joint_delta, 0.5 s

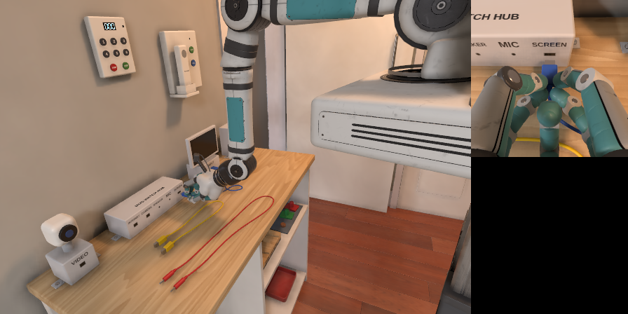R joints -10 76 102 -7 -53 146, 660 134 38, 79 25 -57, -28 -68 -68, 15, tips 0 -17 145, 19 -5 147, 6 6 144, 13 -17 94, -8 -4 145. Torso joints 868. Base. Camera -38 570 512, 67 -63 -39, -71 -70 -9

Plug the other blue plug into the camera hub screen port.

R500504487495503509500t500501499i498501499m489487488r500500500l515507490 B500500500
